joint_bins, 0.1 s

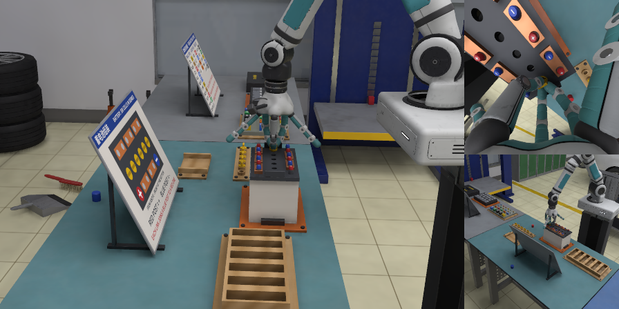R joints 31 24 127 0 28 67, 410 -209 160, 0 0 -100, -15 -99 0, 4, tips 0 -6 146, 118 -38 124, 7 10 145, -6 10 145, -117 -38 125. Torso joints 774. Base. Camera 587 1311 684, -4 -94 -34, -100 4 1

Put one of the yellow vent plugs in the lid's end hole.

128 128 128 128 128 169 0 128 128 128 128 128 128 128 128 128 128 128 128 128 128 128 128 128 128 128
